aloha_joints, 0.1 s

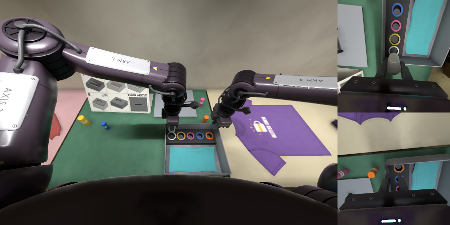R joints 111 54 -126 116 -68 2 59, 417 -249 126, 0 0 -100, -100 0 0, 22. L joints 107 10 -108 105 -71 12 94, 396 -17 173, 0 0 -100, -100 0 0, 35. Torso joints 781. Base. Head 0 55. Camera 128 -2 661, 57 0 -82, 0 -100 0
[1.870, 0.172, -1.891, 1.835, -1.234, 0.212, 1.647, 0.32, 1.932, 0.947, -2.194, 2.028, -1.187, 0.041, 1.026, 0.20, 0.781, 0.000, 0.000, 0.000, -0.001, 0.959]

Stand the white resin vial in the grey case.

[1.853, 0.168, -1.903, 1.828, -1.224, 0.195, 1.643, 0.23, 1.932, 0.947, -2.194, 2.027, -1.187, 0.041, 1.025, 0.20, 0.781, 0.000, 0.000, 0.000, -0.002, 0.959]
